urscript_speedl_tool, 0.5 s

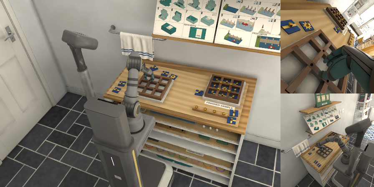R -70 1254 1484, -8 100 4, 92 9 -38, 25, tips 12 20 105, 17 58 105, 3 58 105. Base. Camera 1341, -7 68 73, 99 11 0

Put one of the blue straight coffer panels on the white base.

speedl(in_tool([0.148, 0.064, 0.015, -0.07, -0.02, -0.64]), a=5)
rq_move(178)
set_thumb([0.000, 0.000, 0.000])
set_index([0.000, 0.000, 0.000])
set_middle([0.000, 0.000, 0.000])
set_base([0.000, 0.000, 0.000])
